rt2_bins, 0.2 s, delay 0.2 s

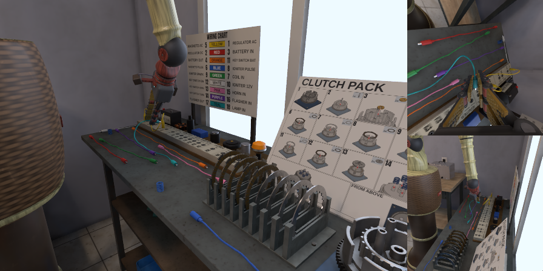R 504 86 115, 1 60 -80, 30 76 57, 11. Camera 104 -704 330, 59 74 -31, 77 -63 -3

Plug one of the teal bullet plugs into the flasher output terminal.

0 129 104 130 156 153 67 254
